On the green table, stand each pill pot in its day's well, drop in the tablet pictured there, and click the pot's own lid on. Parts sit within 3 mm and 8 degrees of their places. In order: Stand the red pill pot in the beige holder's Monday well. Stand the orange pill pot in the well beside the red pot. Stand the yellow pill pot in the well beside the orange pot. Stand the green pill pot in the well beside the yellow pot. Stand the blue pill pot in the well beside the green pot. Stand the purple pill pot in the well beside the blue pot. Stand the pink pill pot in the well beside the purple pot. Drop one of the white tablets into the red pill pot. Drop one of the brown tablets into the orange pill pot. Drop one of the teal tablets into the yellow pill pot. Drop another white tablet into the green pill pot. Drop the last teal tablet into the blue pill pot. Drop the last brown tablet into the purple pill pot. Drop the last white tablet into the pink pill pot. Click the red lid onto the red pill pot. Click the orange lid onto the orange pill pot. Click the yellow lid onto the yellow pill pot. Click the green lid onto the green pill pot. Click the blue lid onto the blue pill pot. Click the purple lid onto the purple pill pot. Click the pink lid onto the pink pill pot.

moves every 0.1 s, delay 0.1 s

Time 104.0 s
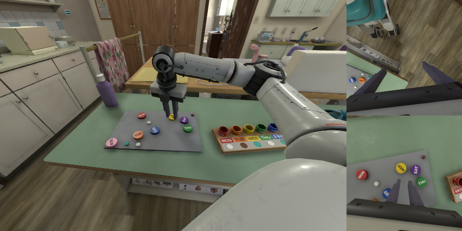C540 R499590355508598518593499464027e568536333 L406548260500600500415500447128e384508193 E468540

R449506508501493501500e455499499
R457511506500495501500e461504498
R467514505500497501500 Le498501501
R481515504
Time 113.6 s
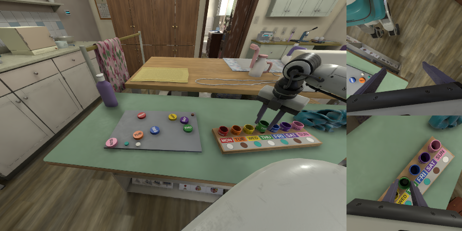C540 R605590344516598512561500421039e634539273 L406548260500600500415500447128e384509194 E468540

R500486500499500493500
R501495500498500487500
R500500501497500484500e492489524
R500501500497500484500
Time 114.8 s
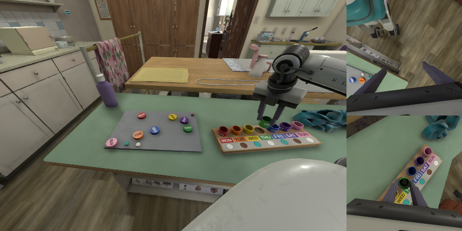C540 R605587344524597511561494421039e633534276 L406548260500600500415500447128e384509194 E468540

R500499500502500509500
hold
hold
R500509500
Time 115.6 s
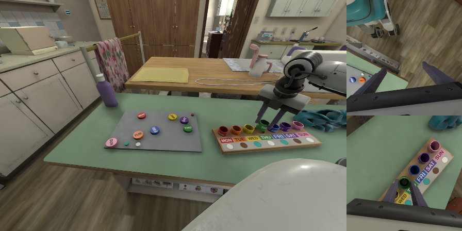C540 R605593344516598512561500421039e634533272 L406548260500600500415500447128e384509194 E468540

R500502500
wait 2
R500501500
R500502500
R500503500
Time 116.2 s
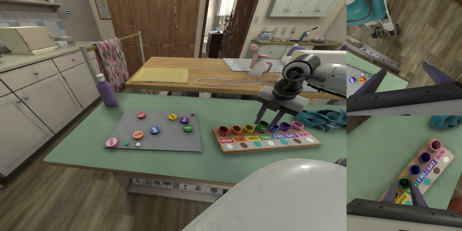C540 R605594344516598512561500421039e634533272 L406548260500600500415500447128e384509194 E468540

R500505500
R500506500
R500506499
R500505499
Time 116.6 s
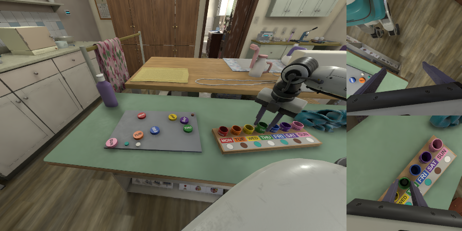C540 R605596344516598512561500421039e634533271 L406548260500600500415500447128e384509194 E468540

R500505500
R500506501
R501505500500500500514
hold
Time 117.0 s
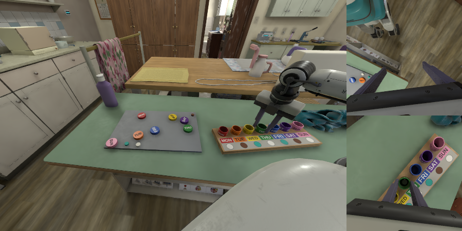C540 R605599344516598512561500421039e634533271 L406548260500600500415500447128e384509194 E468540

R500500500
hold
hold
hold
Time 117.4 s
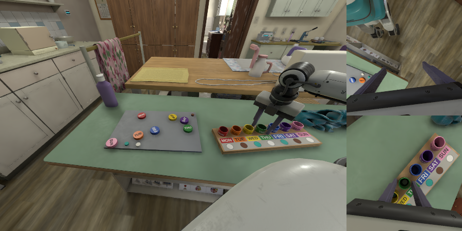C540 R605599344516598512561500421053e634533271 L406548260500600500415500447128e384509194 E468540

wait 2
R500488500
R499477500
R491478499
R481485498499499500472
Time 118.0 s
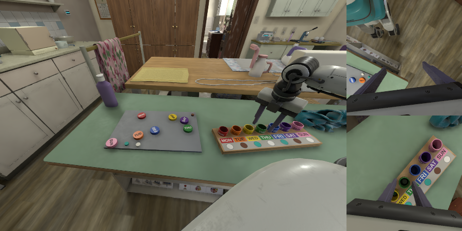C540 R605593344516598513561500421053e634533272 L406548260500600500415500447128e384509194 E468540

R467493497499497500500
R455498495500496500500
R449500494500495500500
R447500494500494501500
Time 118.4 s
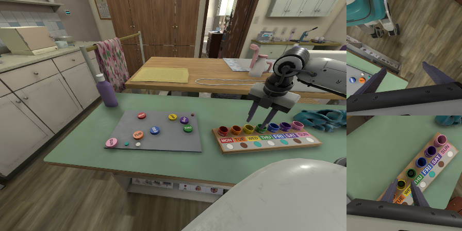C540 R589590342516598513565500424025e631534283 L406548260500600500415500447128e384509194 E468540

R446501494500493501500
R446501493499492500500
R446500494499492500500
R447500494500491501500
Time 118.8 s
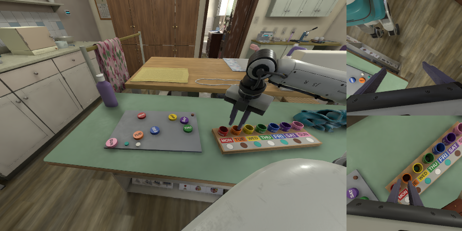C540 R565590339514598514573499431025e621538302 L406548260500600500415500447128e384509194 E468540

R447500494500491501500
R446500494500491500500e460507541 Le500500499
R446500494500491500500
R446500494500490501500e456501532
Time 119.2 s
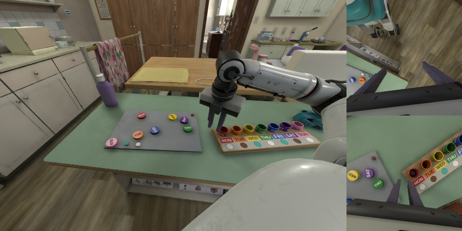C540 R542590336512598516581500442025e603542319 L406548260500600500415500447128e384509193 E468540

R446501494500490501500e455493528
R446500494500490501500e454483523 Le500501499
R446500494500490500500e454478519
R447499494500490500500e453480515
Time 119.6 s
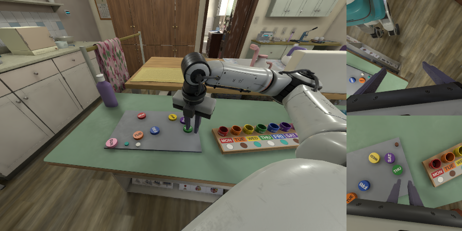C540 R518590334510598518589499455025e582535330 L406548260500600500415500447128e384509193 E468540

R447500494500491501500e452488511
R447500494500491501500e452495508
R446500493500491501500e449497504
R446500493500492501500
